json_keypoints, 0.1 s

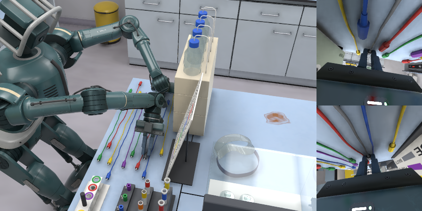R 505 -93 18, -1 -70 -71, 100 -2 1, 12. L 505 325 16, 0 71 -70, -100 1 0, 12. Base. Camera 757 -1024 1048, -17 75 -64, 98 21 0
{"right": {"points": [505.9, -8.3, 103.1, 488.7, -92.5, 17.8, 520.8, -93.1, 18.1]}, "left": {"points": [504.4, 239.1, 99.7, 489.0, 324.8, 15.6, 520.8, 324.5, 15.5]}, "base": [0.0, 0.0, 0.000]}

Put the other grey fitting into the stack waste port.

{"right": {"points": [506.1, -5.5, 114.5, 494.8, -89.5, 28.9, 514.8, -89.9, 29.0]}, "left": {"points": [504.4, 237.5, 112.0, 494.3, 322.8, 27.7, 514.3, 322.7, 27.5]}}
